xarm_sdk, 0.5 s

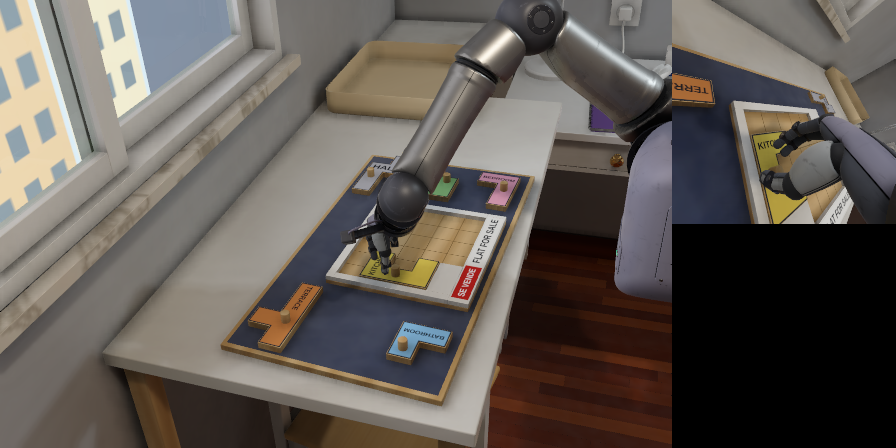R 479 -18 74, 1 -1 -100, 53 -85 1, 28, tips 13 19 104, 20 60 105, 6 60 105, -8 33 54. Base. Camera 152 914 786, 33 -77 -54, -93 -35 -7
arm.set_servo_cartesian([479.4, -17.8, 74.0, 179.4, -0.2, 32.1])
arm.set_gripper_position(298)
arm.move_thumb(12.7, 19.3, 104.0)
arm.move_index(20.0, 60.1, 105.3)
arm.move_middle(5.6, 60.3, 105.0)
arm.move_ring(-8.4, 33.1, 54.4)
base.move(0.0, 0.0, 0.0)

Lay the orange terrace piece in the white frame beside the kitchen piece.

arm.set_servo_cartesian([581.5, 92.4, 72.5, 180.2, 0.1, 47.4])
arm.set_gripper_position(312)
arm.move_thumb(12.8, 18.2, 104.1)
arm.move_index(20.0, 60.4, 105.3)
arm.move_middle(5.5, 61.0, 105.0)
arm.move_ring(-8.3, 33.4, 55.0)
base.move(0.0, -0.1, 0.0)
